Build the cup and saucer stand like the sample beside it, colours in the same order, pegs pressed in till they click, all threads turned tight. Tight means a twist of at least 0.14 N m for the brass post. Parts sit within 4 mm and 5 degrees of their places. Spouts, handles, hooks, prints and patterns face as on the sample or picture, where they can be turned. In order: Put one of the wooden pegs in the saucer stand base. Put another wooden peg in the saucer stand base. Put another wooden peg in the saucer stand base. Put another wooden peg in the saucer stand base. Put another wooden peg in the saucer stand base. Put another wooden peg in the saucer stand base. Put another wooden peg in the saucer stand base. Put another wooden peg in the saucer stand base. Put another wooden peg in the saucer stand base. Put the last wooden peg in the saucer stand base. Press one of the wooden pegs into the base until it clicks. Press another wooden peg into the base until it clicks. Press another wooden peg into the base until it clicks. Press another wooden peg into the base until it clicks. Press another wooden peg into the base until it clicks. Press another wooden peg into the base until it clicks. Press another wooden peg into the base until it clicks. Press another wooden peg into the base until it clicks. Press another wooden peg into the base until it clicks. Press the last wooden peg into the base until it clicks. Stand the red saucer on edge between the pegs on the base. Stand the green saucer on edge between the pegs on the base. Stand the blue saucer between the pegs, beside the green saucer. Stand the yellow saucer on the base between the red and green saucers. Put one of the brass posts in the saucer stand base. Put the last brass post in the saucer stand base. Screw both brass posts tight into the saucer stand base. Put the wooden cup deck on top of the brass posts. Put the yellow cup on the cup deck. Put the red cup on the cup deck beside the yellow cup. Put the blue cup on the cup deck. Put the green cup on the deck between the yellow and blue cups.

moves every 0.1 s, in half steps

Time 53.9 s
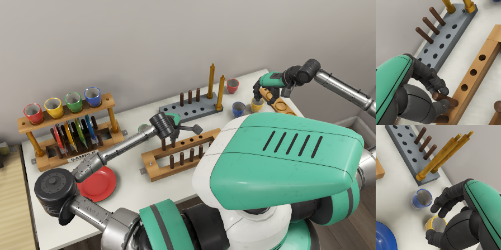C553 R572743459500600500420500560026t515526624i524567625m506567625r490540566l478539559e655700390 L492756429500600500488500401006t516466624i524447625m506442625r490458556l478458551e424704347

L498480499t500502500i500498500m500498500
L500460500t500502500i500497500m500498500
L501444506t500505500i500493500m500495500r500501502l500501501e502472504
L505442536t500507500i500489500m500493500r500503503l501503503e515470527
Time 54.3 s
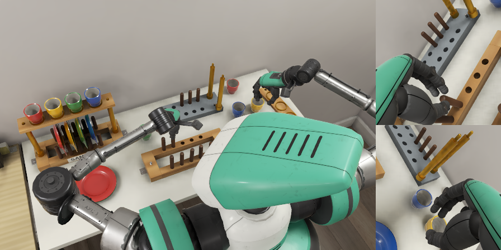C553 R572743460500600500420500560026t515526624i524567625m506567625r490540566l478539559e655700390 L491751429500600500488500401011t516468624i524444625m506440625r490458556l478458551e424701347

L508452572t500505500i500490501r500502506l500501504e531476549
L514472597l500501503
L515488608r500500503l501500505
L513502611m501499500r500500502l501501504
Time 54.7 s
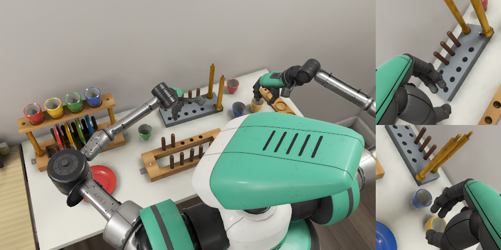C553 R572743460500600500420500560026t515526624i524567625m506567625r490540566l478539559e655700390 L494742447500600499488499401025t515473624i524433626m506433625r490460562l478461555e433698360

L513506611r500500502l501500504
L513512611r500500502l500500502e572506563
L514520607r500500502e577508557
L511534587r500500502e568516542
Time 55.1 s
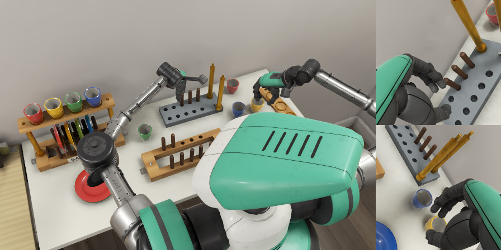C553 R572743460500600500420500560026t515526624i524567625m506567625r490540566l478539559e655700390 L496744467500600499488499401026t515474624i524433626m507432625r490460564l479461559e448700374

L508542559
L502534530
hold
L499502502503500500500
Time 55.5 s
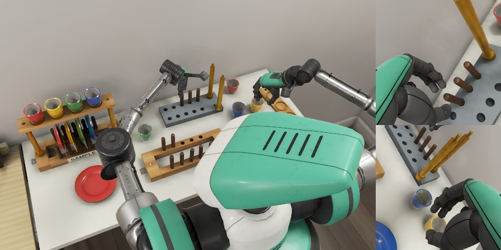C553 R572743460500600500420500560026t515526624i524567625m506567625r490540566l478539559e655700390 L497751478500600499488499401026t515474624i524433626m507432625r490460566l479461559e456703378

hold
L500502500t500497500i500504500m500502500
L500516500t500495500i500506500m500504500
L502530501i500506500m500504500
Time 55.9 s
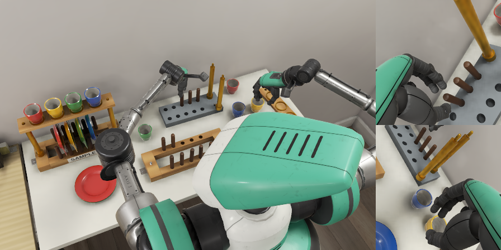C553 R572743460500600500420500560026t515526624i524567625m506567625r490540566l478539559e655700390 L497751478500600500488500401023t516472624i524435626m507433625r490460566l479461559e456703378

L502534501t499496500i500506500m500504500
L501528498t499496500i500506500m500504500
L501516498t500496500i500506499m500504500
Lt500496500i500507499m500505500
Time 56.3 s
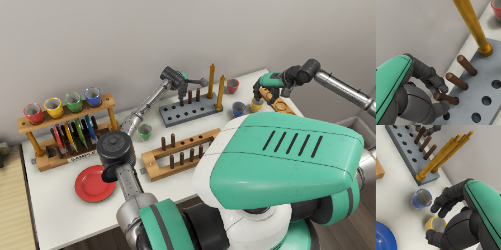C553 R572743460500600500420500560026t515526624i524567625m506567625r490540566l478539559e655700390 L498758478500600500488500401011t515467624i524443626m507439625r490460566l479461559e456706378

Lt500496500i500506500m500505500
Lt500498500i499500500m499500500
L498500499t501494498i499500499m499501499r500500499l500500499
L498498499t501489496i499502498m499503498r500500497l500500497
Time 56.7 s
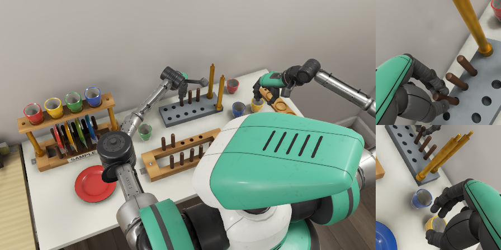C553 R572743460500600500420500560026t515526624i524567625m506567625r490540566l478539559e655700390 L498758478500600500488500401007t515465625i523446626m506440626r490460566l479461559e456706378

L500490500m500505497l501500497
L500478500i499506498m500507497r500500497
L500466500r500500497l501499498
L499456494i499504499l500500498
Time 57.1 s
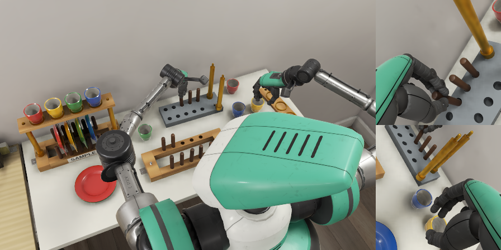C553 R572743460500600500420500560026t515526624i524567625m506567625r490540566l478539559e655700390 L497754478500600500488500401003t516463624i523449624m506440625r490460562l479460556e456705378

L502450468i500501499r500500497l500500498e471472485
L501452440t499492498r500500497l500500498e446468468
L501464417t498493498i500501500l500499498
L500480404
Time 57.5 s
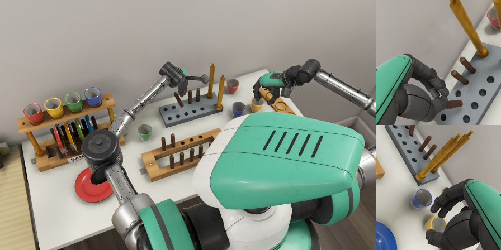C553 R572743460500600500420500560026t515526624i524567625m506567625r490540566l478539559e655700390 L498745470500600501488501401000t516460623i523449624m506443624r491460559l479460553e447699372

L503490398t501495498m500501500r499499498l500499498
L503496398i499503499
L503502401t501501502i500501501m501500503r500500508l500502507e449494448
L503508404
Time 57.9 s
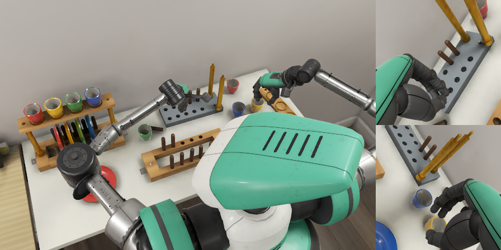C553 R572743460500600500420500560026t515526624i524567625m506567625r490540566l478539559e655700390 L498743450500600501488501401000t515457622i523449625m506446623r490460557l478459552e435698362

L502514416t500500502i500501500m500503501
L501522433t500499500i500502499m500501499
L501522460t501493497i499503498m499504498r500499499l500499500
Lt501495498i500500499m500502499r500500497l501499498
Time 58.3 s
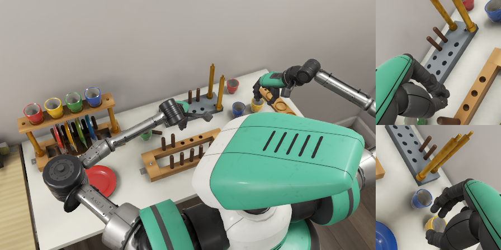C553 R572743459500600500420500560026t515526624i524567625m506567625r490540566l478539559e655700390 L499747433500600501488501401000t514460625i523452625m506448625r490460565l478461559e429700355

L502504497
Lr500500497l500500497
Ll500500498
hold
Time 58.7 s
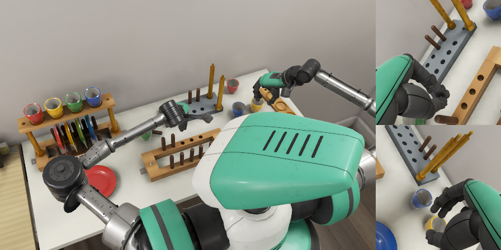C553 R572743460500600500420500560026t515526624i524567625m506567625r490540566l478539559e655700390 L499747433500600500488500401000t514460624i523452625m506449625r490460562l479461556e429700355

L500488500t501498499i501496501m500498500
L500476500t501507500i502487501m500490501r500500502l500500502
L500476500t501516500i503480501m500482501r500501503l500501502
Lt501517501i501481501m500483501l500501503
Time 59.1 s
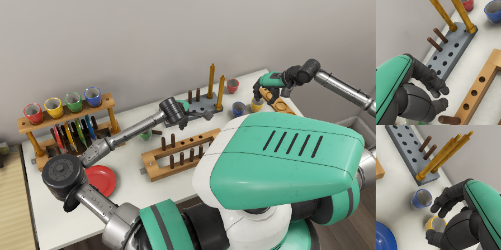C553 R572743460500600500420500560026t515526624i524567625m506567625r490540566l478539559e655700390 L499744433500600500488500401010t515466624i525442626m506439625r491460563l479461557e429699355

L500496500t500512500i499487499r500500502l500500502
Lm500496500
Lr500499501
Lr500500501
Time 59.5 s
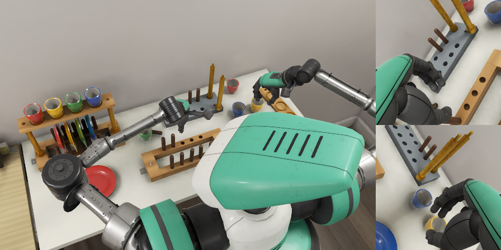C553 R572743460500600500420500560026t515526624i524567625m506567625r490540566l478539559e655700390 L499744433500600500488500401033t515478624i524429625m507429626r491460566l478461559e429699355

hold
L498498499
hold
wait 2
R467506487500510500500t500499500i500501500m500501500 L475480486
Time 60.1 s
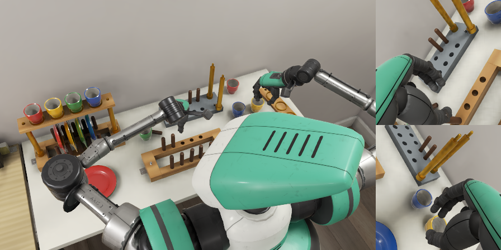C553 R572743460500600500420500560026t515526624i524567625m506567625r490540566l478539559e655700390 L499744433500600500488500401033t515478624i524429625m507429626r491460566l478461559e429699354

R434514472500520500500 L451460475
R408518462502526501500 L433446466
R402518460502528501500 L428442462
R401520459502528501500 L428438462e469476428
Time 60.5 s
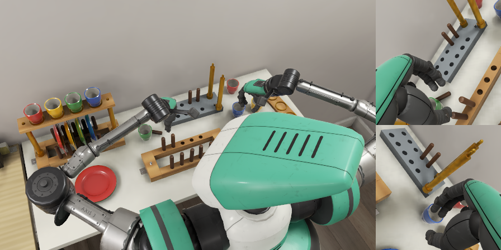C553 R556746453500600501431499572027t515525624i524568625m507568625r490540566l478539559e650701399 L487734426500600501488501401033t515478624i524429625m507429626r491460566l478461559e422696343

R401520462502530501500 L428440465
R400520466502530501500 L428440465
R399520470502530501500e406516579 L427440464
R397520476500530500500e391514575 L427440464
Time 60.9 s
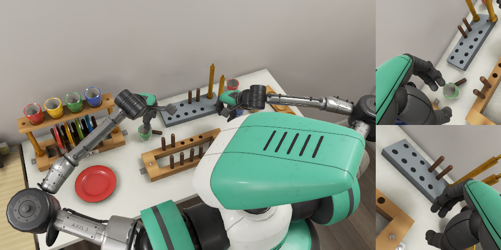C553 R535751445500600502448498585028t515525624i524568625m507568625r490540566l478539559e634705415 L472721419500600501488501401033t515478624i524429625m507429626r491460566l478461559e418693328

R395518482500530500500e379514568 L427440464
R394520487502528501500e372518555 L428438465
R395520492502528501500e368518540 L430440463
R394520499502528501500e366516526 L431442465
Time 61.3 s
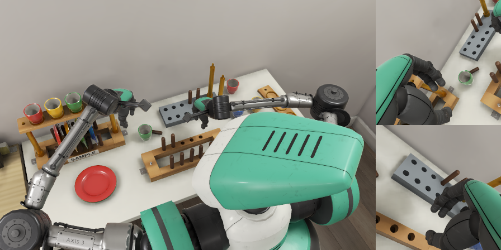C553 R516755443500600502464498593028t515525624i524568625m507568625r490540566l478539559e607708427 L458710412500600501488501401033t515478624i524429625m507429626r491460566l478461559e416691317

R395520505502530501500e366514513 L436446468500500500500
R395522508502530501500e369514503 L445456473
R396524511502528501500e372514490 L457464480
R401530510503526500500e379514477 L476480489
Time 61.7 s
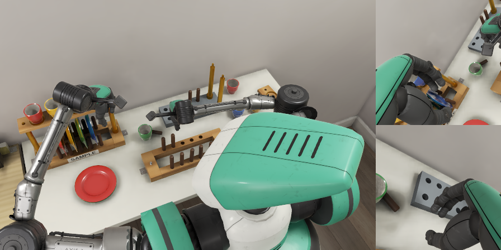C553 R491760444501600503488497599028t515525624i524568625m507568625r490540566l478539559e580711427 L445699405501600501488501401033t515478624i524429625m507429626r491460566l478461559e416691311

R411534510503526500500e389514467 L494490495
R437542507502522501500e418518469
R461544505502514501500
R482530504502508501500 L502500501
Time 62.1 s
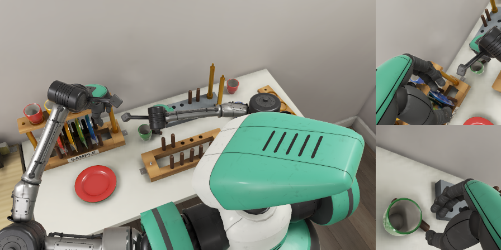C553 R477768446502600503503496600028t515525624i524568625m507568625r490540566l478539559e561714421 L443698404501600500488500401033t515478624i524429625m507429626r491460566l478461559e416690311

hold
hold
hold
hold
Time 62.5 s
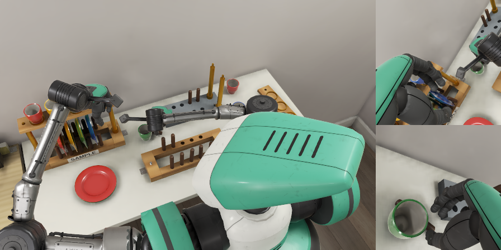C553 R476769446501600504505496600028t515525624i524568625m507568625r490540566l478539559e560715421 L444698405500600500488500401033t515478624i524429625m507429626r491460566l478461559e416690311

hold
hold
hold
R498500499
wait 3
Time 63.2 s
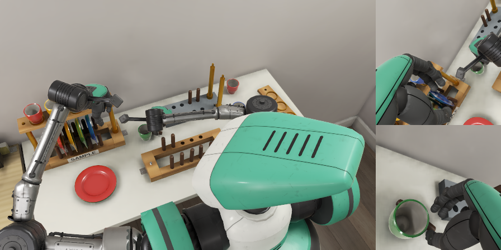C553 R476770446501600504505496600028t515525624i524568625m507568625r490540566l478539559e560715420 L444698405500600500488500401033t515478624i524429625m507429626r491460566l478461559e416690311

R503508500
R503518500
R502522501
R500522500500502500500
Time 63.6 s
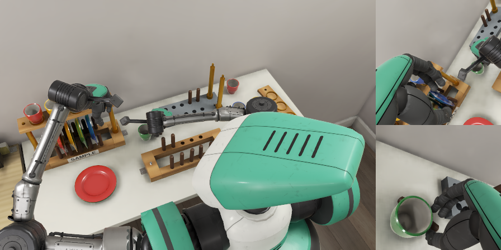C553 R476773446501600504505496600028t515525624i524568625m507568625r490540566l478539559e560717420 L444698405500600500488500401033t515478624i524429625m507429626r491460566l478461559e416690311

R500522500
R500522500
hold
Rt501500500
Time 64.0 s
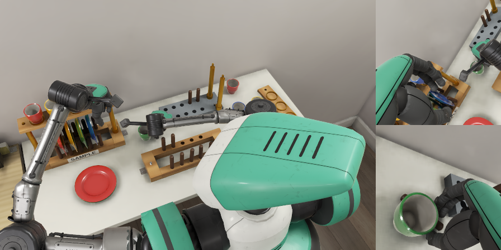C553 R476775446501600504505496600027t514526624i524568625m507568625r490540566l478539559e560718419 L444698404500600501488501401033t515478624i524429625m507429626r491460566l478461559e416690311

hold
R502508501
Rt501502500i500497500m500497500
R502504501500502500500t501504500i500495500m500495500
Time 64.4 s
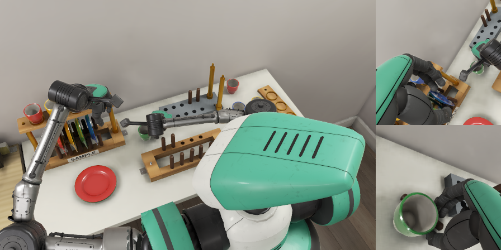C553 R476775446501600504505496600025t514526624i524567625m506567625r490540566l478539559e560718420 L444698404500600500488501401033t515478624i524429625m507429626r491460566l478461559e416690311

R502500501i500495500m500495500
Rt501504500i500495500m500495500
R502500501501504498500t500504500i500495500m500495500
R502500501i500495500m500495500
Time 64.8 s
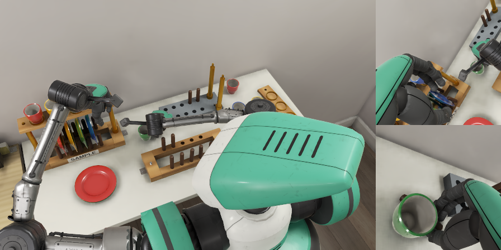C553 R476775446501600504508496600014t515531624i524560626m506560625r490540566l478539559e560718419 L444698405500600500488500401033t515478624i524429625m507429626r491460566l478461559e416690311

R500500500500504500500t500504500i500494500m500495500
R502500501t500504500i500499500m500495500
R502500501500502500500t500499500m500495500
R502500501500502500500t500502499i499496499m500499499
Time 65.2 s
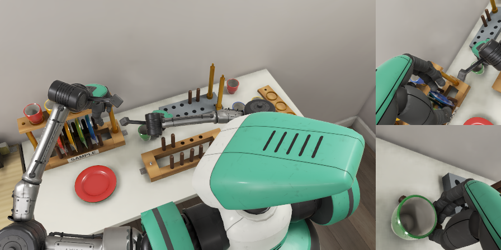C553 R476775446501600504509496600012t515530625i524559626m507556626r490540566l478539559e559718419 L444698405500600500488500401033t515478624i524429625m507429626r491460566l478461559e416690311

Rt501507498i499494499m499498498r500500499l501500499
R500496503500504500500t501513497i499493498m499497498r500500497l501500497
R502492504502506501500t501514497m500496498
R504484505502508501500i498493498m500495498r500500497l501500497
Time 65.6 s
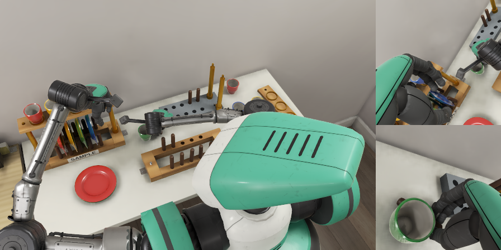C553 R477774447501600504512496599009t515533624i524557626m506556625r490540564l479539557e559718419 L444698405500600500488500401033t515478624i524429625m507429626r491460566l478461559e416690311

R505478504500510500500r500500497l501501497
R503470502500510500500
R500466500500508500500i499493497r500500497l500500498
R500456497500506500500t501505498i500496499m500496499r500500497l500500498e495476504
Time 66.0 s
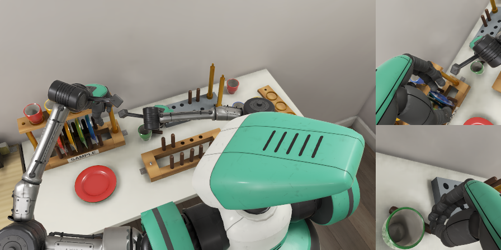C553 R477768448501600504519496598000t516542622i523552624m506551623r490540560l479539554e558716419 L444698405500600500488500401033t515478624i524429625m507429626r491460566l478461559e416690311

R498452496l500500498e496472505
R500466497t499498502i501499501m500499502r500500506l500500506
R500486500r500500507
Rt499500501
